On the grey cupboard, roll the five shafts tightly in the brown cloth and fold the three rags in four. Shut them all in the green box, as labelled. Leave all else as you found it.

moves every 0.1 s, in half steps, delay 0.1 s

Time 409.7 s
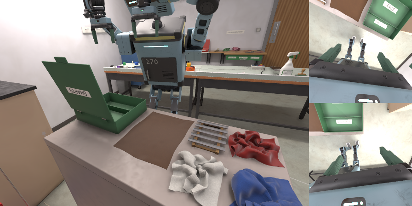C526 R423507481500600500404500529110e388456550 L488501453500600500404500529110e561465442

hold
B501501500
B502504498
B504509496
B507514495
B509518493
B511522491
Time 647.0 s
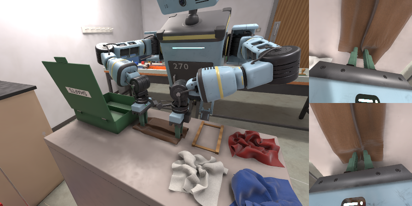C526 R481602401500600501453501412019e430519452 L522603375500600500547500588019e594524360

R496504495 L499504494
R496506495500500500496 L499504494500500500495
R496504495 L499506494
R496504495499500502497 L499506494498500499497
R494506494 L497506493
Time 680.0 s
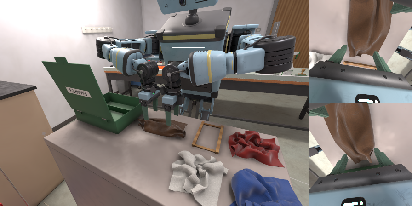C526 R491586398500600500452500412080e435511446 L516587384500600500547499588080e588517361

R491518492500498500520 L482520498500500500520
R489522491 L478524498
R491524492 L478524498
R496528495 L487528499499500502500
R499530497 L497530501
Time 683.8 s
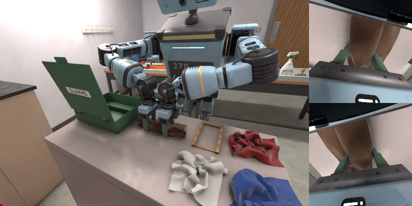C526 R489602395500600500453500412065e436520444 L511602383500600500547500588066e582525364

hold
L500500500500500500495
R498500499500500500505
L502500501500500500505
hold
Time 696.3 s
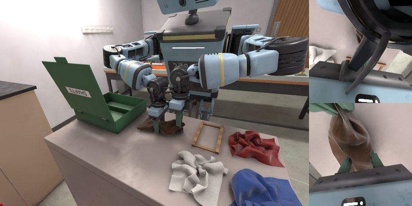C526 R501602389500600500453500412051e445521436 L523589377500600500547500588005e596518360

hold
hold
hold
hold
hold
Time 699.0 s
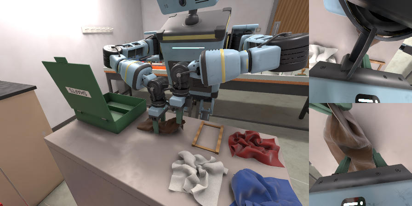C526 R501602389500600500453500412062e445521436 L523586378500600500548500588005e596515359

L500492500
hold
hold
hold
R499500502500500500494
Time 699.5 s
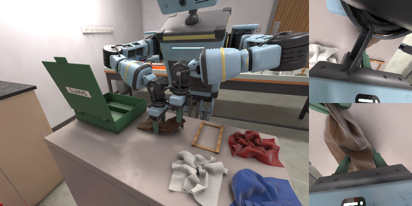C526 R501602389500600500453500412062e445521436 L523585377500600500548500588005e596515359

R499500502500500500490
R498500499500500500490
R498500499500500500490
hold
R500500500500500500490
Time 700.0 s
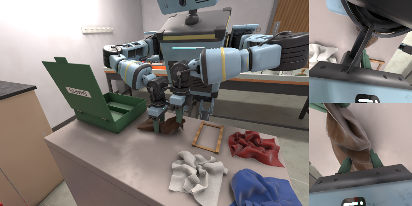C526 R501602390500600500453500412050e445521436 L523584377500600500548500588005e596515359

R500500500501500503490
R500500500501500503490
hold
hold
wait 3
R500500500498500499510 L500496500
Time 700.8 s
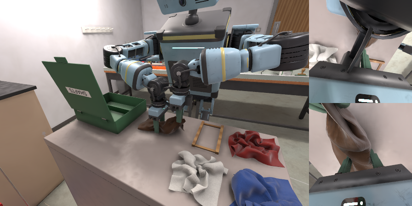C526 R501602390500600501453500412050e445521436 L523584377500600500548500588005e596515359

R500500500498500499507 L500492500500498500500
L500490500
R500500500500500500503 L500492500
L500492500
L500492500
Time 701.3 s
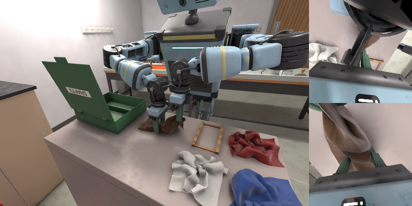C526 R501602390500600500453500412060e445521436 L523583378500600500547500588005e596514359

L500492500
L500490500
L500488500
L500488500501500498500
L500488500
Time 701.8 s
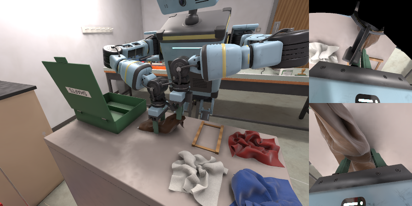C526 R501602389500600500453500412060e445521436 L523580378500600500547500588005e596513359

L500490500500500500500
hold
hold
R500502500499498502490
R500502500499498502490
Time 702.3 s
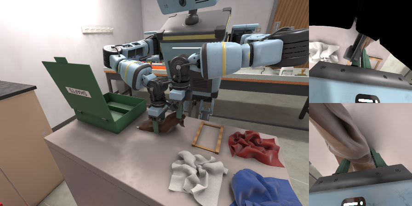C526 R501602389500600500453500412052e445521436 L523579378500600500547500588005e596512359

R500502500500500500500
hold
hold
R500500500500500500490
R500500500500500500490
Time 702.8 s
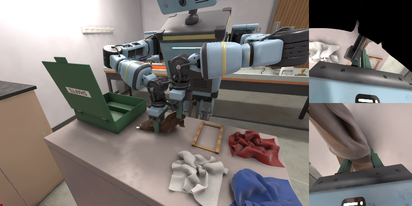C526 R501601389500600500453500412042e445521436 L523579378500600500547500588005e596512359

hold
R500502500500500500490
R500502500500500500490
hold
R499502502500500500496
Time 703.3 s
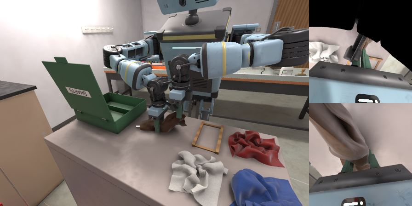C526 R501602389500600500453500412038e445521436 L523579378500600500547500588005e596512359

hold
L500498500
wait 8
R499502502502500501500
hold
hold
L504514498
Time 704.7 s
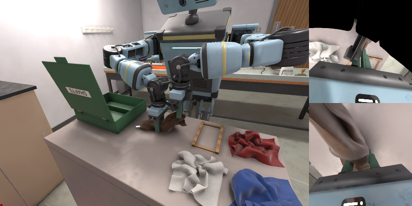C526 R501602389500600500453500412038e445521436 L523579378500600500547500588005e596512359

L507528497
L508534495
L508534495
L508536495e506512499
L508534495
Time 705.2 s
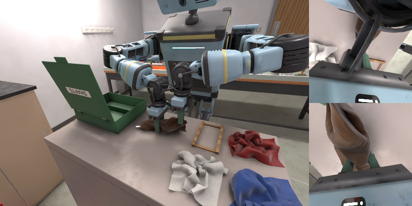C526 R501602390500600500453500412038e445521436 L525588377500600500547500588005e598516359

L505530496
L504530498
L501530498
L501528498
L503528499
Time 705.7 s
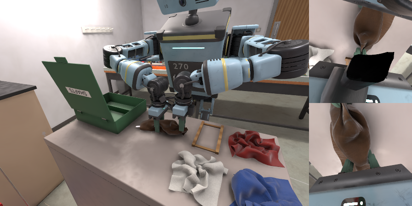C526 R501602390500600500453500412038e445521436 L526596376500600500547500588005e598521359

L503526499
L503516499
hold
hold
hold
R500502500500500500510 L500502500500500500513
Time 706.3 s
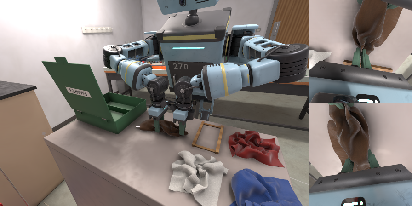C526 R501602390500600500453500412038e445521436 L526600376500600500547500588005e598523359

R500502500500500500512 L498502499500500500526
hold
R500498500500500500505 L499500502500500500520
hold
R500494500 L499496502500500500504
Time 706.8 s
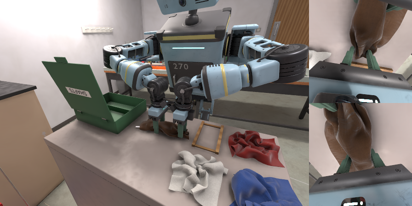C526 R501602390500600500453500412055e445521436 L526600376500600500547500588044e598523359

R502470501 L499476502
R501444503500500500504e492464505 L500454504500500500503
R498434503e491456506 L503444507
R497438508500500500490e489462510 L501446510500500500495
R490460527 L497466527
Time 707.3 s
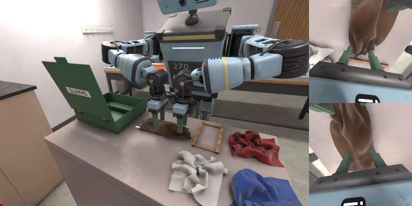C526 R500590390500600500453500412059e443513438 L526590377500600500547500588050e599517359

R482484550500500500484 L494486543500500500493e482486503
R478496562 L490496553
R478496557 L491496549
R488500535 L495498530
hold
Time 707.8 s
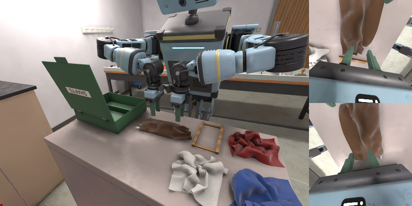C526 R496586404500600499453499412040e434511446 L524587388500600500547500588040e594516360

R500500500
R500500500
hold
hold
R500518507500500500496 L489518514500500500496
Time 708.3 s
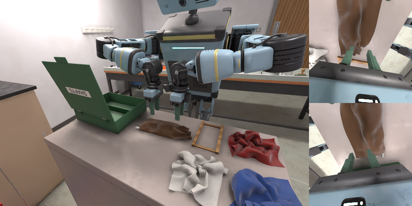C526 R496586404500600500453500412040e434511446 L524586389500600500547500588040e594516360

R500534512501502498491 L480536528500502500491
R498540515 L475542532
R499538513500500500500 L477540528
R499536509e501512498 L487536518
R501532503 L496532507
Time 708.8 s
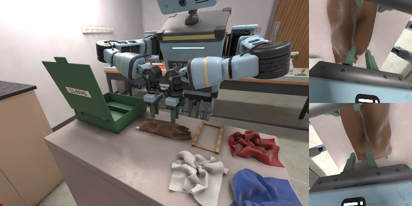C526 R495595407500600500453500412031e434516447 L519596395500600500548500588031e585522362

R500530500 L500532500
R500530500 L500530500
R500518500 L498516499
R502506501 L500506500
hold
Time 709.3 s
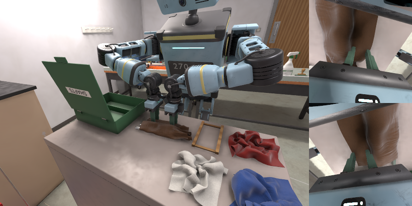C526 R495602407500600500453500412031e435520446 L519602395500600500547500588031e585526363

L500500500
hold
L500500500
R500504500 L500502500
L500506500
R499506502 L500506500
L500506500
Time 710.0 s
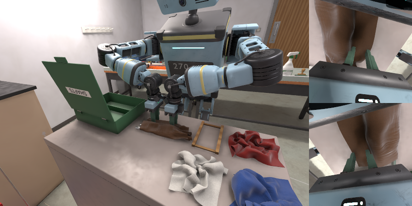C526 R495602407500600500453500412031e435520446 L519603396500600500547500588031e585526363

hold
R498506499502500501493 L500506500500500500494
L499506497
R497506498501500498494 L498506496500500500490
R498506496 L497506493500500500496
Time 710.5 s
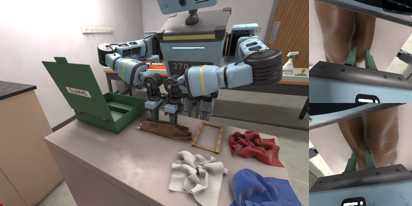C526 R495602407499600500453499412020e435520446 L519603395500600500548500588020e585526363

R498506496503500499496 L499506494500500500497
R496506495 L499506494
R498506496500500500495 L499504494500498500491
R496506495 L499506494
R497506498501500498497 L499506494500500500497
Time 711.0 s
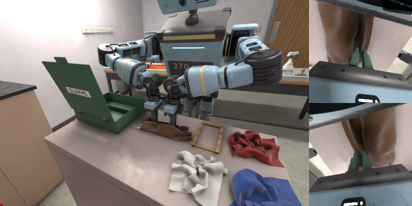C526 R495602406500600500453499412011e435520446 L518603394500600500547500588010e585526363

R495504497 L499506494
R497506498503500499497 L497506493
R496506495
L499504494500500500495
R496506495500500500500 L499506494
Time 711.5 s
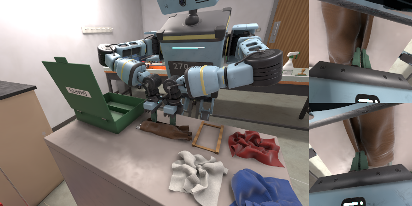C526 R494602405500600500453500412002e435520446 L517603393500600500547500588005e585526363

R496506495 L499506494
hold
L499506497
hold
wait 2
R494482491 L498482492
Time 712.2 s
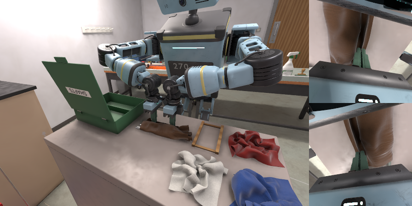C526 R494602404500600500453500412002e435520446 L517603393499600500547500588002e585527363

R489458484 L493458484
R488444481 L493442481
R490444482 L493444481499500497500
R484446469 L486446470
R476450456 L477448457
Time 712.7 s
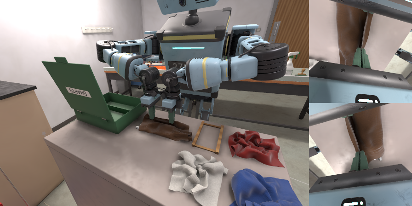C526 R492591401500600500453500412002e434515446 L515592389500600500547500588002e586521362

R472450451e506470494 L474450451e492468502
R471454449499500502500e509472494 L472456447e492470502
R470476443493500503500e512486489 L470476443493500503500
R466502438490500505500 L467500439490500505500
R464514437489500507500 L465514435489500507500
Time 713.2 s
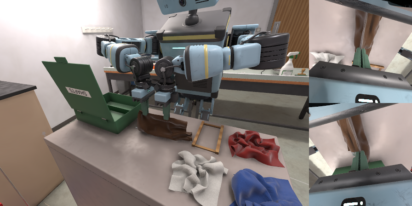C526 R484579385499600497453497412002e436509444 L507580374499600497547503588002e582514363

R464516437487500509500 L465518435489500507500
R466524441486500508500 L469524440486500508500
R471536449486500508500 L472534447486500508500
R473540450487500509500 L473542450487500506500
R475540453489500507500e515520484 L475540453487500506500
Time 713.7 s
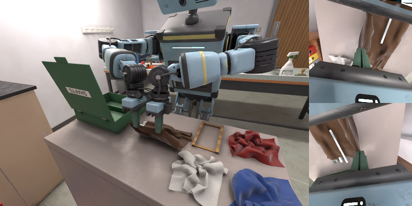C526 R475586369493599486453484413002e440514440 L499587357493599487547515587002e577519365

R485526472492500505500e510508492 L486524470e490508505
L496510491496500502500
hold
hold
hold
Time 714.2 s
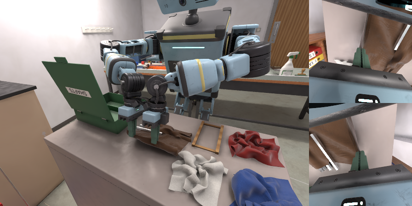C526 R472590364490598482454479414002e442515439 L496591353490598482546521586002e576520365

hold
R495514497 L494512494501500498500
R491526492503500499500 L489526491503500499500
R489534488504500498500 L488532490503500499500
R489532488 L489532488503500499500
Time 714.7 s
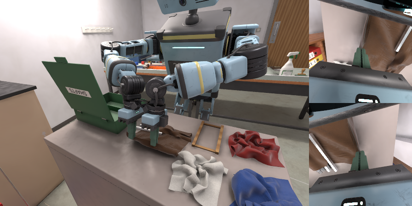C526 R471594363491598483454481414002e443519438 L495595351491598483546519587002e574524367

R492532490503500499500 L489530488
R492528490503498499500 L489528491501498498500
R494518494 L494518494
R497506498 L498506499500500500500
hold
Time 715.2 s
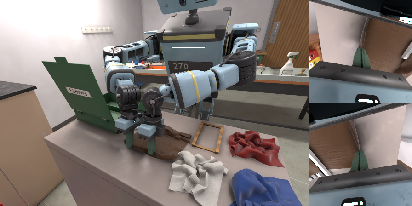C526 R469601361492598485454483413002e445523436 L492602349492599485546517587002e570528369

hold
hold
R499498497500500500510 L498500496500500500510
R498496496500502500520 L499498494500500500520
R498496496 L498498496
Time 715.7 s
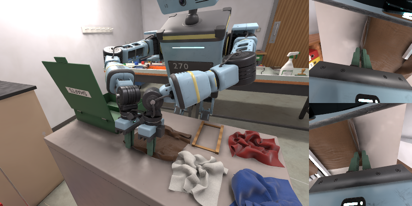C526 R469601360492598485454483413017e445523436 L492601348492598485546517587014e570528369

R499494494500500500504 L498494496500502500505
R500480496 L497480498
R502462497500500500504 L499464497500500500504
R504454498 L501456498
R505456503500500500503e496470502 L504456500500500500503e508470491
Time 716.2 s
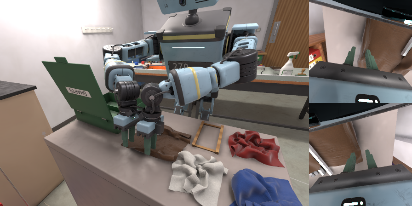C526 R469593359492598485453483413030e445519436 L492594347492598485547517587030e570524369

R518470523505500496500e492474505 L522468518507500497500e520472487
R533480545511500493504 L541478540511500493504
R543484556514500492500 L551486551514500492500
R545484557513500494503 L552484552514500492503
R543486556514500492500 L552484552514500492500
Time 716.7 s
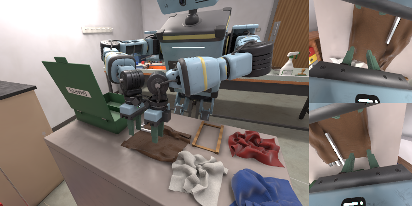C526 R478587371497600493453493412040e442515439 L502588357497600494547507588040e579519364

R542488557514500492500e489490510 L550486553511500493500
R541494559e488486511 L549494554508500495500e536490487
R540498561e487490513 L548500559e535490489
R542500562e487494513 L545500559e534492491
R538504560e492498509 L541504554
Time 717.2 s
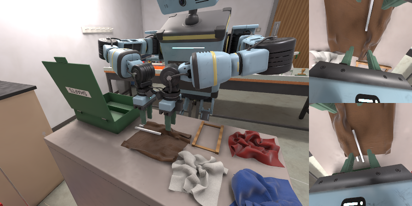C526 R488585385500600499453499412040e439512441 L514586371500600500547501588040e588517361

R523502535e493496507 L525502532
R507500511501500498500 L510502511
L502502501
hold
hold
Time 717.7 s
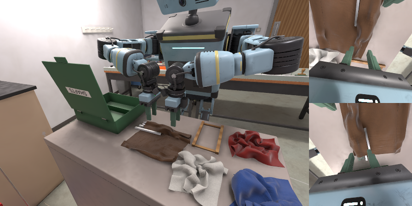C526 R492586392500600500453500412040e437512443 L519586377500600500547500588040e592517360

hold
R481498514500500500511 L462510500501500498494
R462496530500500500522 L426518498501500498488
R450494537 L412518501
R456494536 L418518503
R470498526502500501500 L443524504
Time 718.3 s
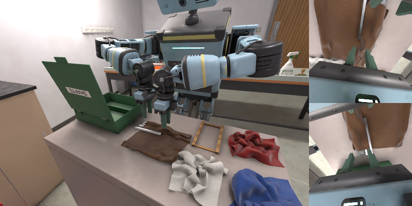C526 R485585397500600500453500412040e432511449 L506589377501600501547499588028e580520364

R482502517 L469528504
R486504515 L481532504
R487504513 L482530505e481512512
R492502509 L487524506e487506509
L496516502
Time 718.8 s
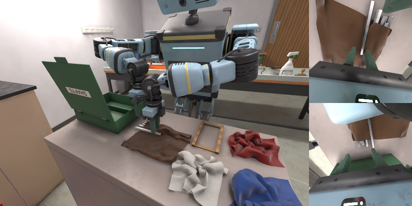C526 R479585403500600500453500412062e427511456 L495598379501600500547499588028e569525369

L500514500
L501512498
L500508500
hold
hold
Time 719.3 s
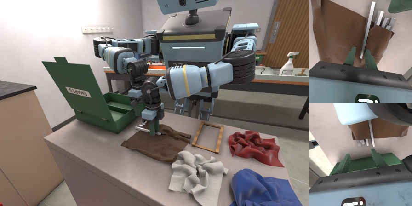C526 R479585403500600500453500412062e427511456 L495600379501600500547499588028e569527370

L499508494
L496510491
L494512487499498502500
L495514485
L498516489
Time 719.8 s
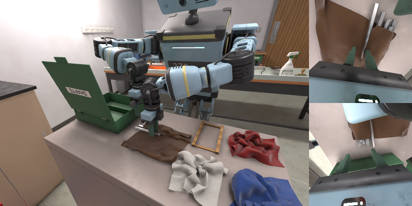C526 R479585403500600500453500412062e427511456 L494600377500600501547499588029e569527370

L500520493
L500522496
L502524494498500499492
hold
L502524497497500501486
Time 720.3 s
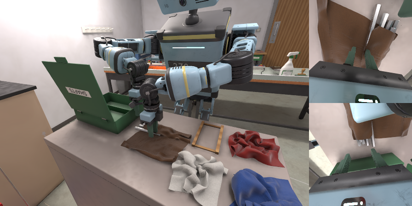C526 R479585403500600500453500412062e427511456 L494600376500600501547499588022e568527370

L504524498
L504524498497498501493
hold
L503524495497500501492
L505524496
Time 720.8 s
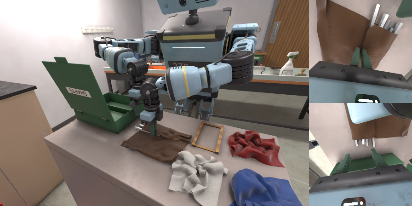C526 R479585403500600500453500412062e427511456 L494600377500600501547499588002e568527370

hold
L504524498
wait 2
L504516493
L504510490499500497500
L503502488
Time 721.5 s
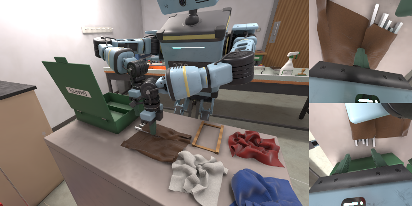C526 R479585403500600500453500412062e427511456 L494600376500600501547500588000e569527370

R499502497 L503494488498500499500
R502512494 L513486475
R506524490500498500500e509506486 L522482462
R509530486 L526482455
R507528485 L526482455
